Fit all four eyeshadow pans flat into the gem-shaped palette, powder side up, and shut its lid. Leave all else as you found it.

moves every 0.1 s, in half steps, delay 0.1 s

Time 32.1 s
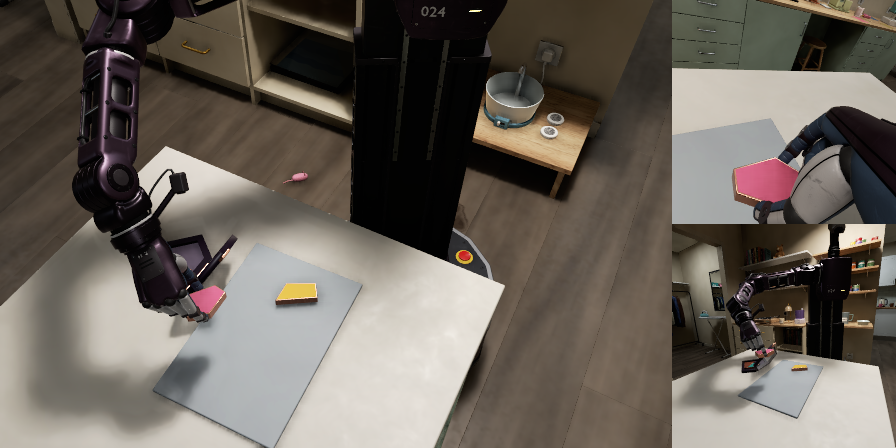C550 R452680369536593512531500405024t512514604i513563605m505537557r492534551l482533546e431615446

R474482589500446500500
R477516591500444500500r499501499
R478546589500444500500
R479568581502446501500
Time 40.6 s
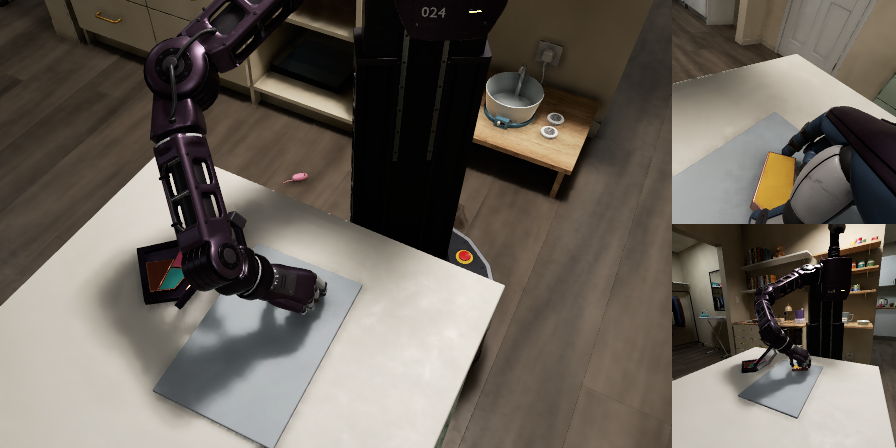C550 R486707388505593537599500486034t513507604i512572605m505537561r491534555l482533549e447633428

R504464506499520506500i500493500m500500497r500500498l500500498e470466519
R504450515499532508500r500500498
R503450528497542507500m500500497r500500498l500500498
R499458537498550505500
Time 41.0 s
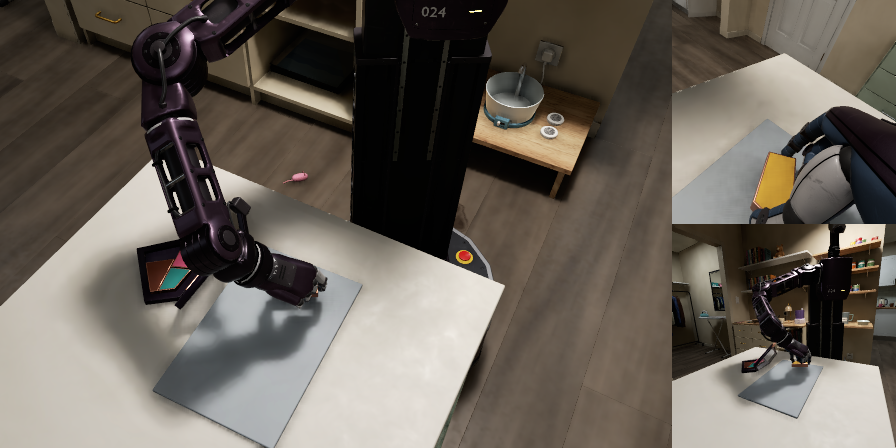C550 R486701389507593536597503475034t512508605i512571605m505537558r492533552l482533547e442628431

R497466542497552503500
R493476545498552499500t501507500m500501499r500501498l500501499
R489482545498552499500
R483486543499552497500
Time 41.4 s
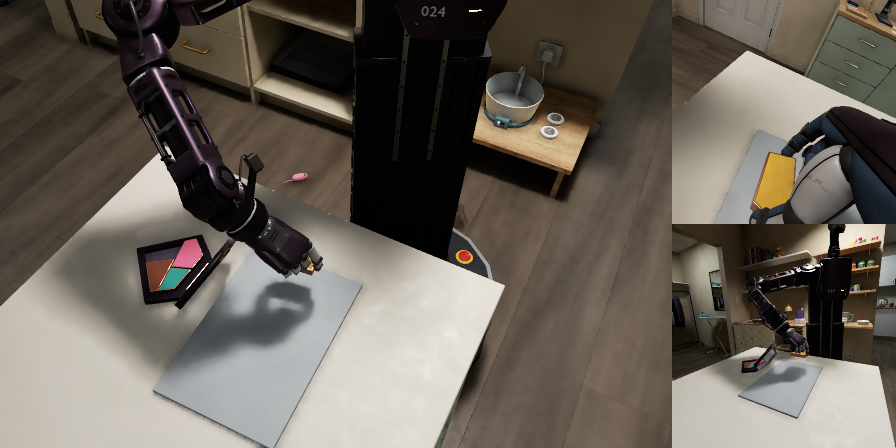C550 R485694397516594530582505443034t513508605i512571605m505537556r492533551l482533546e432619446

R478490540499552497500
R472492538499552497500
R470492539498552499500
R471494535499548497500
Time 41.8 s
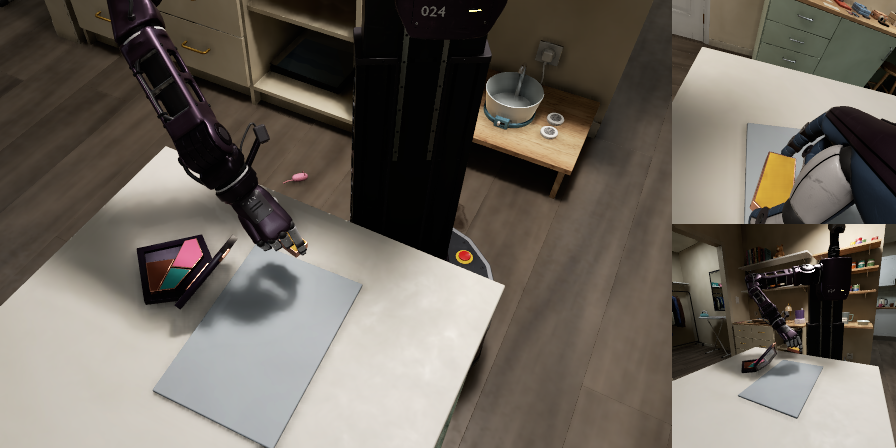C550 R481692405526594521556503417034t513508605i512571605m505538555r492534549l482534545e427611459

R477494527499540497500
R481496522501534498500
R482494520500530500500
R479494522500534500500
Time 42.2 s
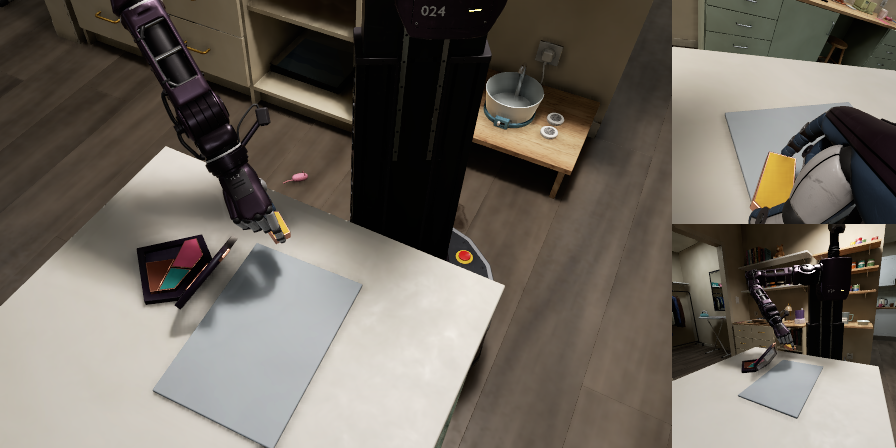C550 R475691410532594512530502404034t513508605i512571605m505538555r492534549l482534545e426605468

R477494523498538499500
R472494523498542499500
R467494525499548497500
R463496523499552497500e515524585
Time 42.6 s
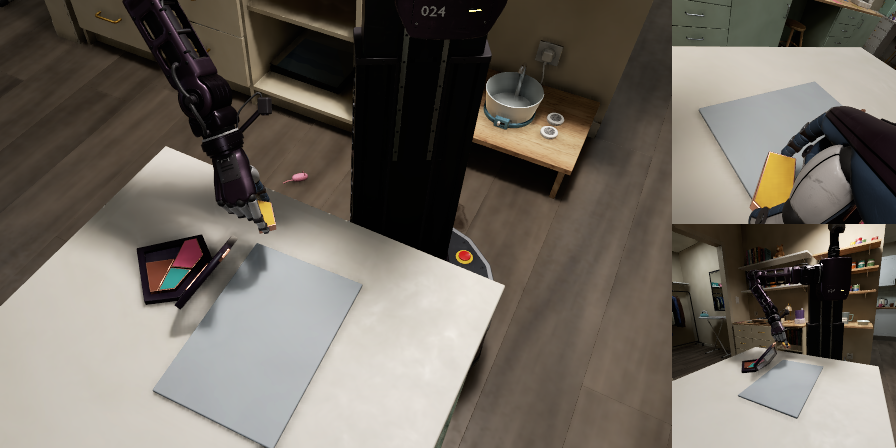C550 R471690414534594504508501400034t513508605i512571605m505538555r492534549l482534545e426604478

R461496518498552499500e519532585
R459498514498552499500e522534573
R458502510498552499500
R455506504500552500500
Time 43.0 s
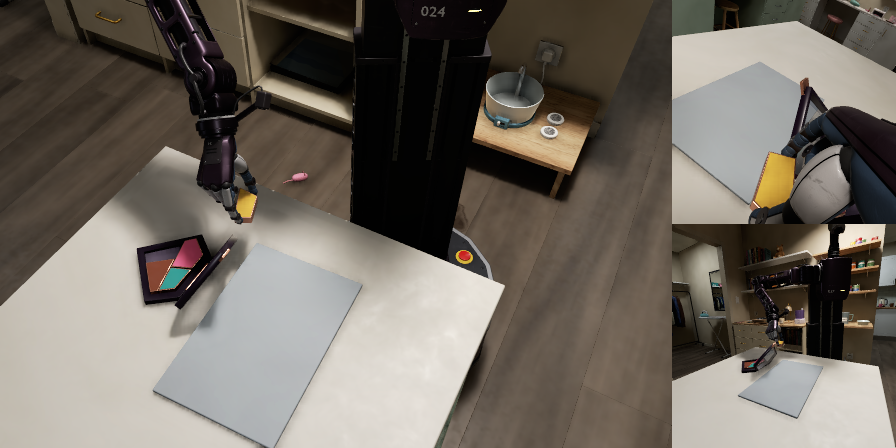C550 R462688418534593488469500405034t513508605i512571605m505538555r492534549l482534545e429609494

R455508498500552500500e514530524
R452512494500552500500e497506488
R452514490500552500500e481482450
R449518486500552500500e473470429
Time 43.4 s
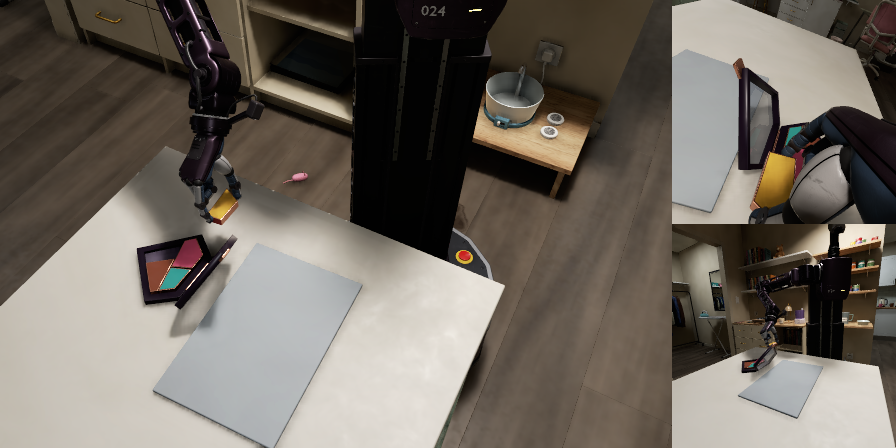C550 R452690418528593476437500423034t513508605i512571605m505538555r492534549l482534545e431614499

R449520482499552502500e476476412
R450522480499552502500e481482410
R449522477500552500500
R447524476500552500500
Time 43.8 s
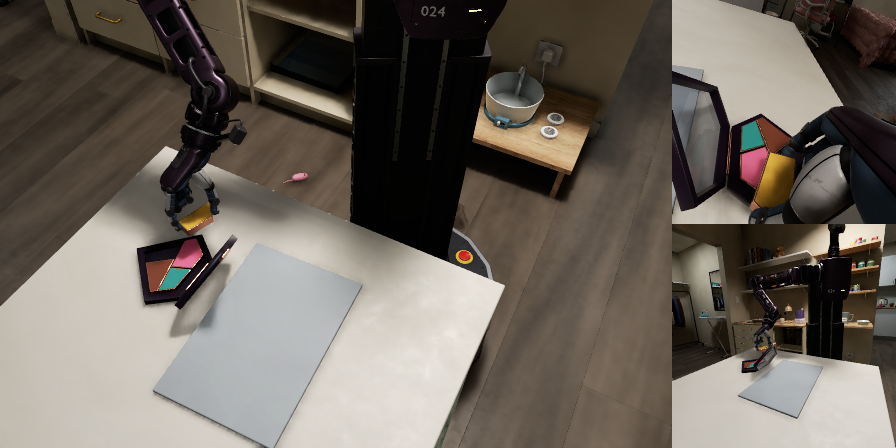C550 R441694415518593467414499450034t513508605i512571605m505538555r492534549l482534545e427610483

R448526475500552500500
R454524475500546500500
R461520478500540500500e506504437
R473514486500528500500e507506464
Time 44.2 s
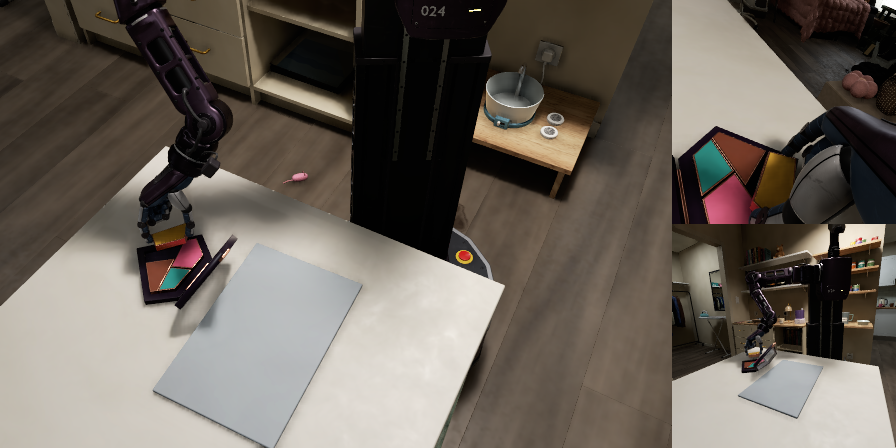C550 R430699410506593463402500482034t513508605i512571605m505538555r492534549l482534545e426608466

R489506495e502506486
Re501502498
hold
R502498501502500501500
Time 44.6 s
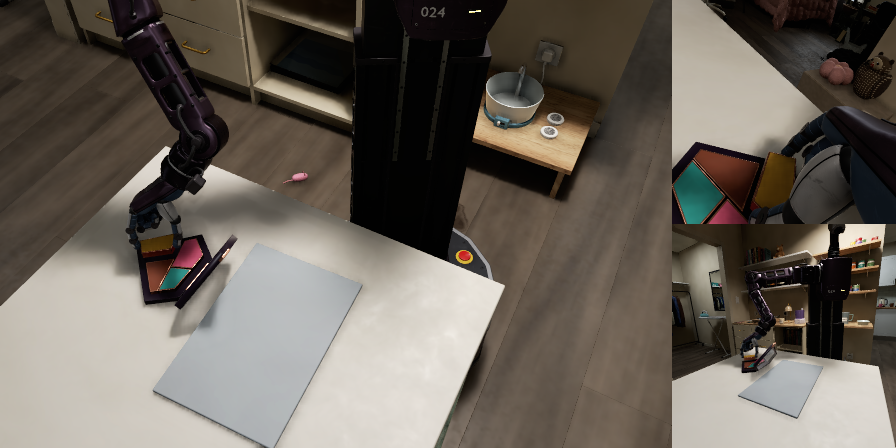C550 R426701408502593462400500495034t513508605i512571605m505538555r492534549l482534545e427609461

hold
hold
R503500499
R503504499
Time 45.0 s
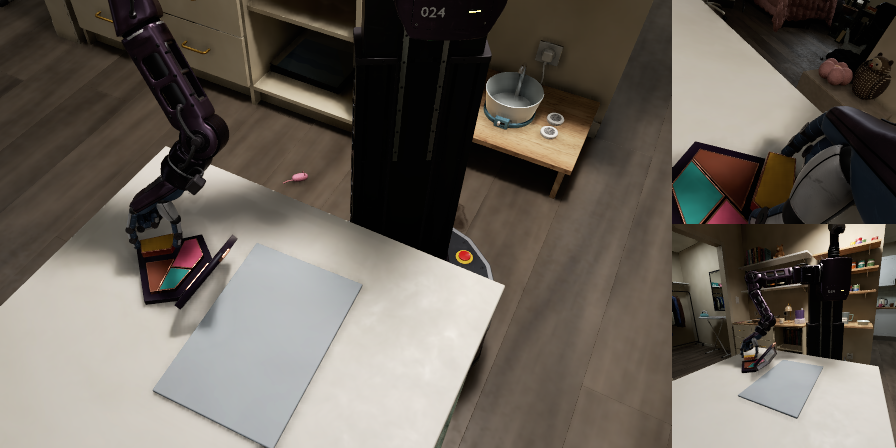C550 R426701408502593463400500495034t513508605i512571605m505538555r492534549l482534545e427609461

R503508499
R502512501
R502512501
R503508497e503508497
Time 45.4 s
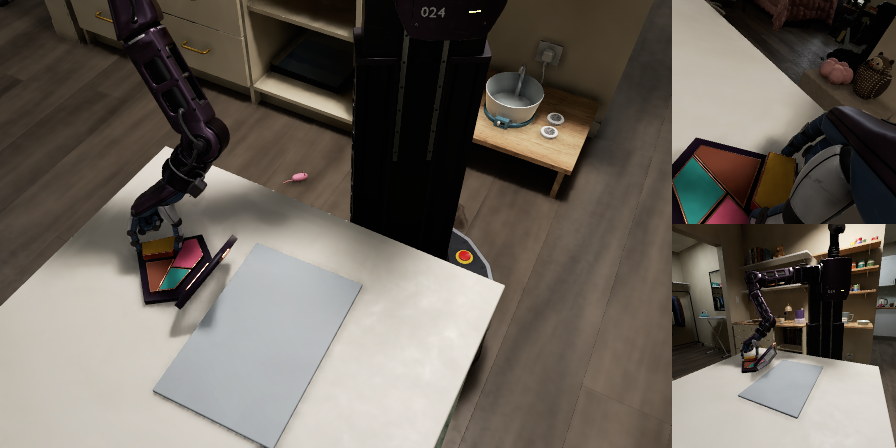C550 R426703408502593463400500495034t513508605i512571605m505538555r492534549l482534545e427610459

R506504496
R503504499501500494500
R501504498499500487500
R496504498501500483500
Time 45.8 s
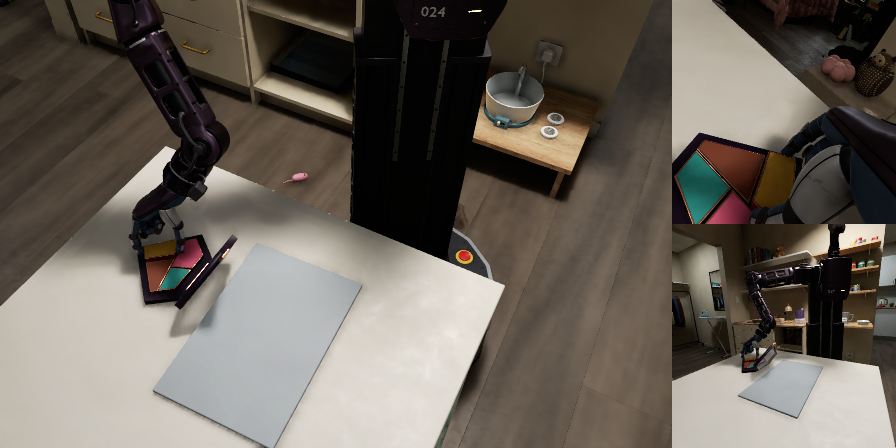C550 R427705407504593463400502495034t513508605i512571605m505538555r492534549l482534545e427611459

R496502498500500485500
R498500499500500489500t499507500r500501499l500501499
R502500501
hold
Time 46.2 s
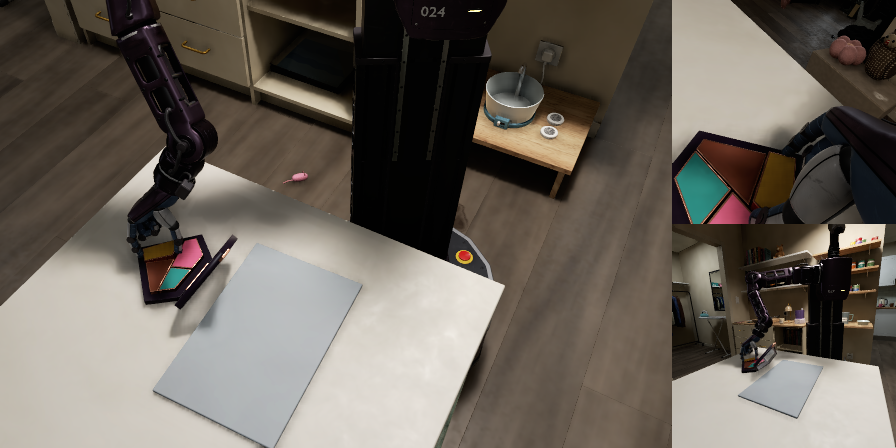C550 R426705407513592463401512495034t513508605i512571605m505538555r492535549l482534544e427610461

hold
Rt500503500i500497500
Rt501500500i500499500
Rt500498500i500502500
R502496501t500498500i500502500
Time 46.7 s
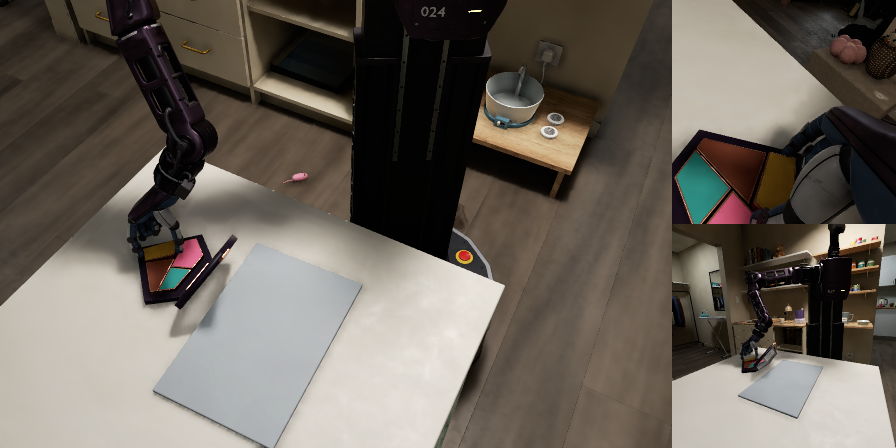C550 R426705407513592463401512495035t512507605i512572605m505538555r492535548l482535544e427610462

R502478501
R503458499501500503500t500499500m500499502r500500502l500500501
R503446499499500513500t500499500i500501500m500499504r500499504
R504446500498500523500m500500505r500499503l501498503
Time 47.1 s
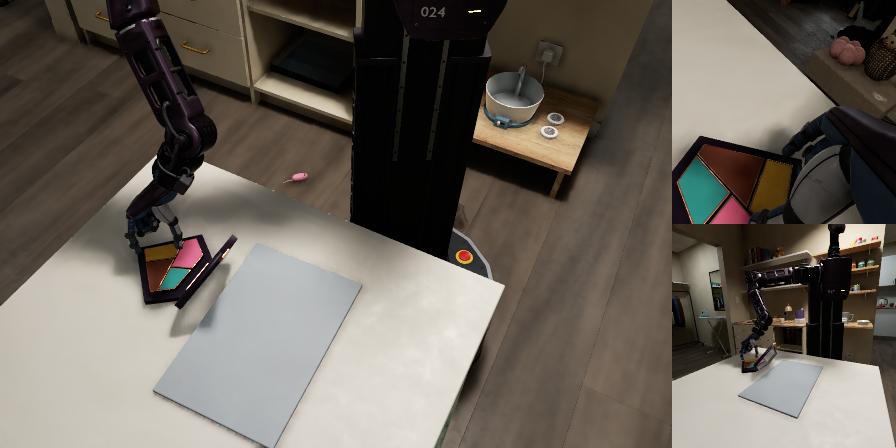C550 R426701407512592464401511495037t512506605i512574605m505537555r492535549l481535544e426609465

R504464500498500519500t500499500m500500505l500499503
Rr500500502
R503498499l500500501
Rl500500501
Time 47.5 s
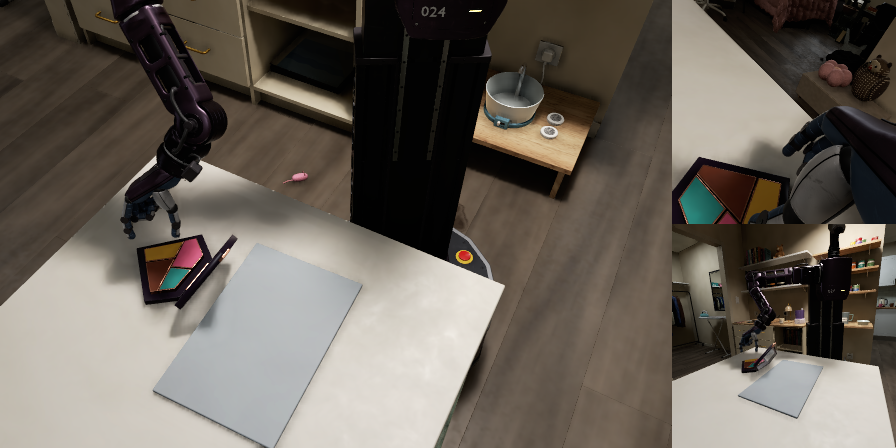C550 R426694407502593463400500495038t512505605i512574605m505537561r492534552l481533547e426608467

Rr500500502l501500501
R506490496504490502500t500510500i500489500m500500501r500500502l501499502
R516474489508474501500
R528462482512460503500t500509500i500489500
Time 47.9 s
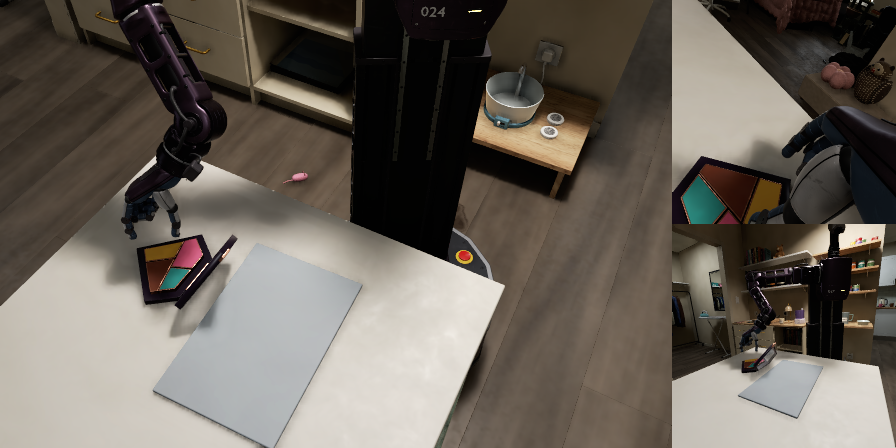C550 R427693407503593464400500490032t512508605i512569606m505537562r492534555l482533549e426608468

R537458475514456504500t500509500i500488500
R546458470514454504500t501509500i501487500
R550460466513454506500t500509500i501487500
R553462465512454508500t500512500i501493500
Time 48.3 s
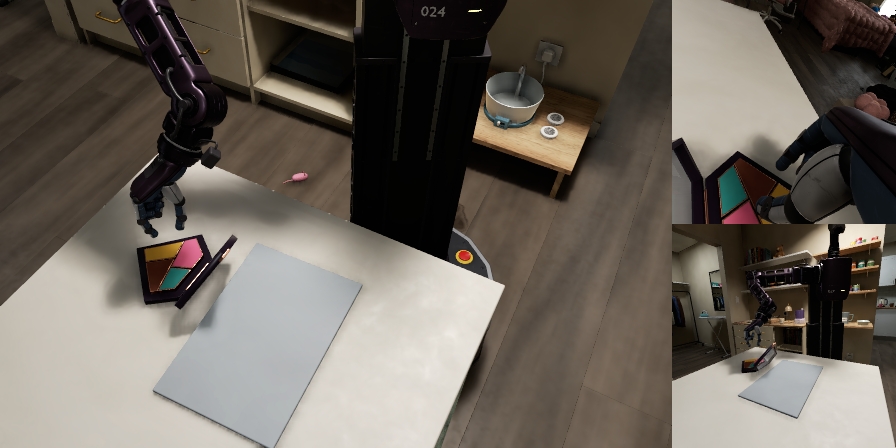C550 R433686403510596474407500464016t512518605i512557606m505537563r492534555l482532550e426606472

R556464463512456508500t500503499i500496499
R558466462512456508500t501507498i501492498m500500498r500500498l500501499
R560470463511454509500t500502499i500498499m499500500r500500501l500500501
R560474463510454511500t501507499i501495499m500500499r500500499l500500499
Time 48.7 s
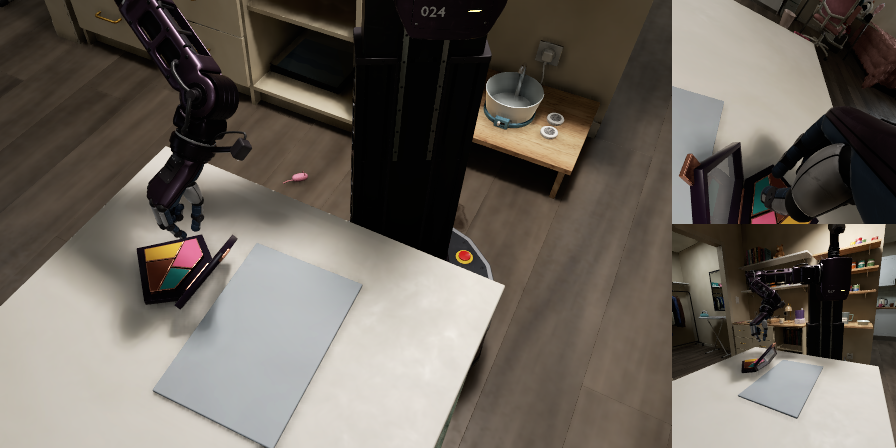C550 R446678395511599487425500434002t513527604i514546605m505537562r492534554l482533549e426606469

R560478463509454510500t500506499i500496499m500500497r500500498l500500498
R558488464509456510500m500500497
R554496467509456510500t500499501i500502501m500500501r500500501l500500501
R548510471506460511500t499498501i499506501
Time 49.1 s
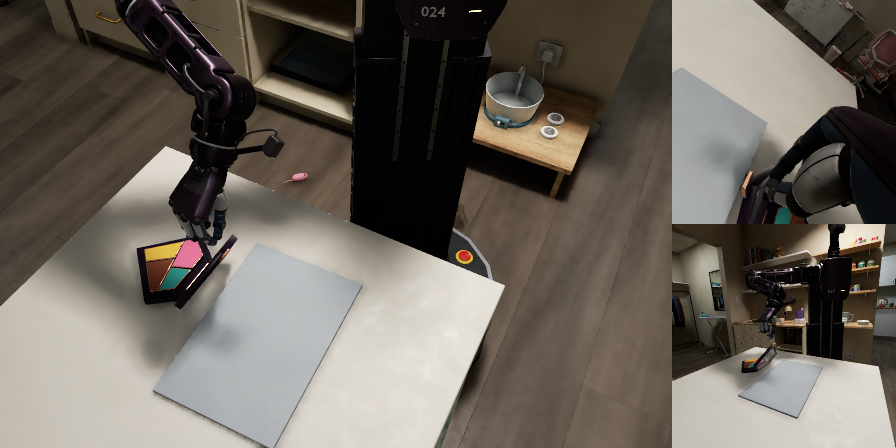C550 R457675388506600496449500414000t513532603i514543604m505537559r492534553l482533548e426606461

R542522475504464511500m500500502
R529532484503474508500m500500501
R514536493
R503530497
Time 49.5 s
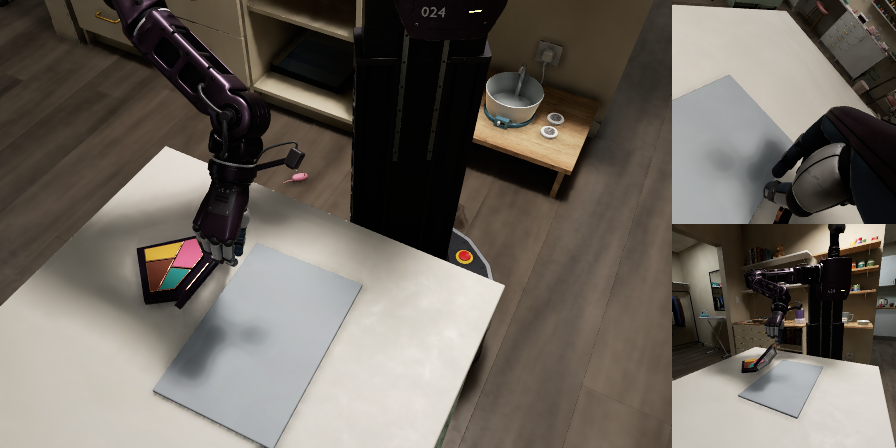C550 R464679384499600500470500405000t512531604i513548605m505537562r492534555l482533550e428608453

R502516501
hold
hold
hold
R491498505
